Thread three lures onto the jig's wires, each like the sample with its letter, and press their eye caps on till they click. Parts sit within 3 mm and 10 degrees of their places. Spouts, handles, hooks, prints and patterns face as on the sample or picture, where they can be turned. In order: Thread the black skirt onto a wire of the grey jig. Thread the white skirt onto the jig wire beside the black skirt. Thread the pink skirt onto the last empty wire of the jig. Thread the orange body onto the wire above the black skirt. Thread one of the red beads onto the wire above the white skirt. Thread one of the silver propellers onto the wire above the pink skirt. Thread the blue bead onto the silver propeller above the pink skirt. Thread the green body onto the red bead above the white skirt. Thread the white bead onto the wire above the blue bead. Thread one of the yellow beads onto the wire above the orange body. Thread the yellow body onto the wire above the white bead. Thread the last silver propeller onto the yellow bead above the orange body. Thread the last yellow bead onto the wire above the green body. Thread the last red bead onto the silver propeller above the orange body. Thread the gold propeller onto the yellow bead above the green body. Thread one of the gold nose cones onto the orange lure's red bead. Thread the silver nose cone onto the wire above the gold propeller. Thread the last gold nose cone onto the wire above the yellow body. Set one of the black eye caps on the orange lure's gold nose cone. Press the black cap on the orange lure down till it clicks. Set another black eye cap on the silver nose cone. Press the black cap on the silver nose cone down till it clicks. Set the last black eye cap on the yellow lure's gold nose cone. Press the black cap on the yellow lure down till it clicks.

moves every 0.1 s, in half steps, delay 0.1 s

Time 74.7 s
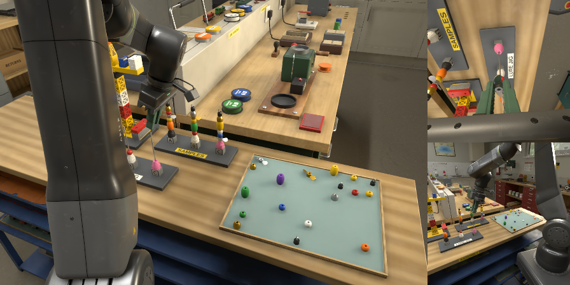C535 R454609428469594514459500409013e459499345

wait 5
R502500498
hold
hold
hold
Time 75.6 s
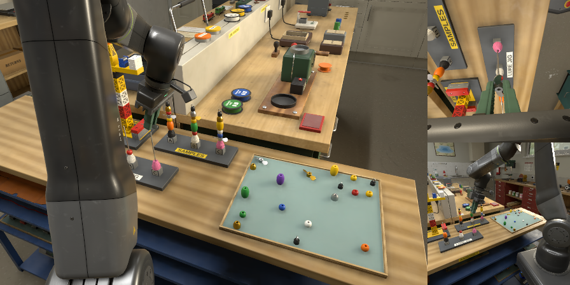C535 R454609428469594514460500409013e458499345

R500510498
R500520498
R500524498
R502526498
R502542498
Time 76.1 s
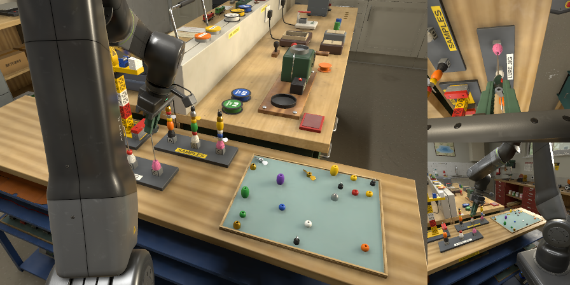C535 R453613428469594514460500408013e458500347

R500564498
R500580498
R500586498
R502570498
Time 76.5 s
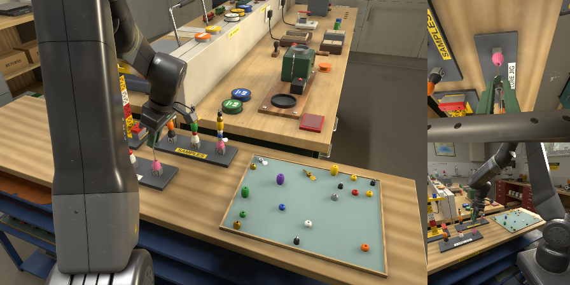C535 R453626428468594514460500408013e458504356

R502544498500500500510
R502520498502500500508
hold
R500498496500500500500
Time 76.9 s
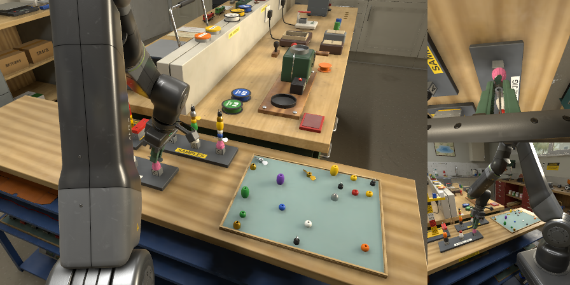C535 R454638428468594514460500408017e458509364

hold
hold
hold
R500468498
R500436498
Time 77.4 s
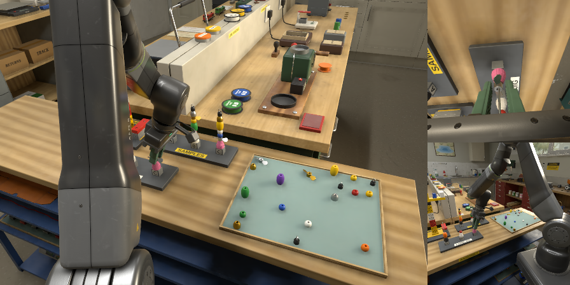C535 R454638428468594514460500408021e458509364

R500410496
R504400496500498500508
R522416490500490500500
R542446481500480500500
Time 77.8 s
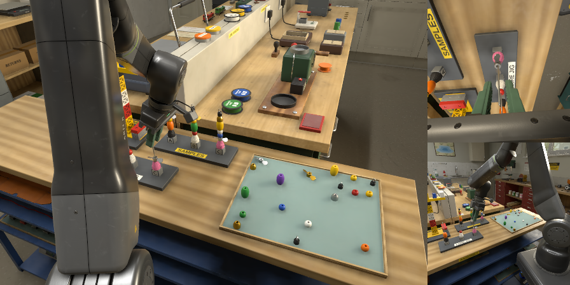C535 R454620428469594514460500408021e458502352

R561486473500470500500
R573516466500464500500
R577528466500462500500
R577528466500462500500
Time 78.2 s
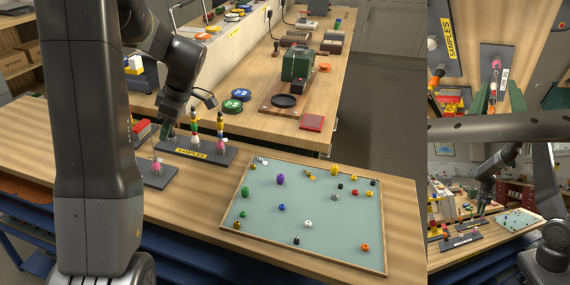C535 R466615423466594507480501402029e464501349

R575528464498462500500
R575528464498460498500
R575528464500460498500
R577528464500462500500
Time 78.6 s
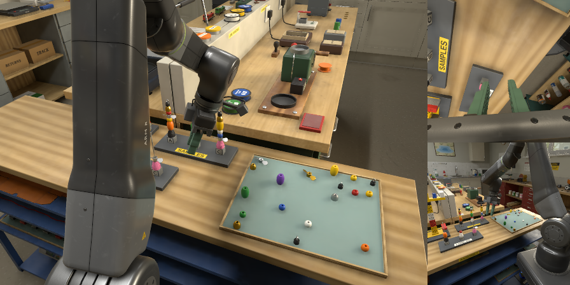C535 R483622416465594497510500400029e472505355

R577528464500462500500
R575528466500462498500
R575526466500462498500
R575526464500460498500
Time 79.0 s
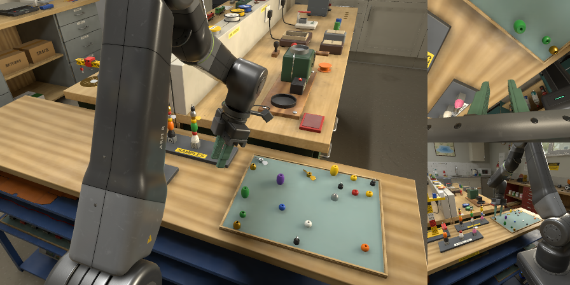C535 R500628408468594487538500408029e480509360

R575528464500460500500
R575528464500462500500
R575528466500462498500
R575526466500462498500
